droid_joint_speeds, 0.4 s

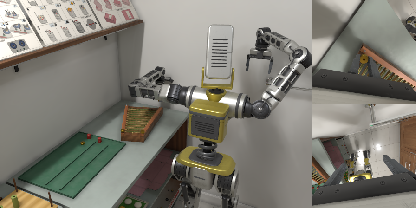R joints 154 29 -121 88 -38 99 -132, 376 -148 433, 0 0 -100, 0 -100 0, 110. L joints 46 78 -40 91 81 -96 129, 402 486 122, 0 0 -100, -86 -51 0, 23. Torso joints 390. Base. Camera -1292 -326 960, 81 40 -42, 44 -90 -1

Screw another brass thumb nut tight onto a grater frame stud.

[0.00, 0.00, 0.00, 0.00, 0.00, 0.00, 0.00, 0.00, 0.00, -0.02, 0.00, 0.00, -0.01, 0.00, 0.02, 1.00, 0.000, 0.000, 0.000, 0.000]
